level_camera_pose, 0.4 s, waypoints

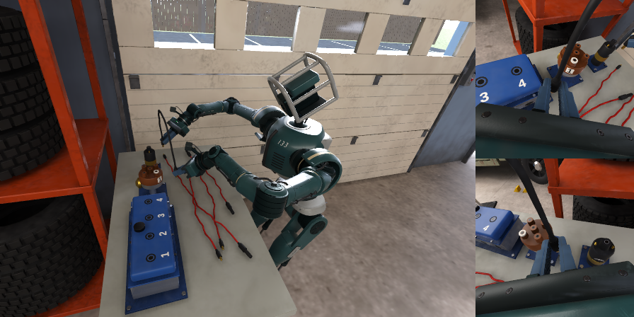R -306 608 1060, -62 55 -57, -70 -4 72, 14. L -193 608 817, -78 58 24, 31 2 95, 14. Base. Camera 839, 4 54 84, 100 -8 0
R423652515438555443430496572014 L452652454422558524531502595014 B500500500

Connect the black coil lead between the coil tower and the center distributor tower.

R415659531438553442431500573000 L428659487419553524529501596000
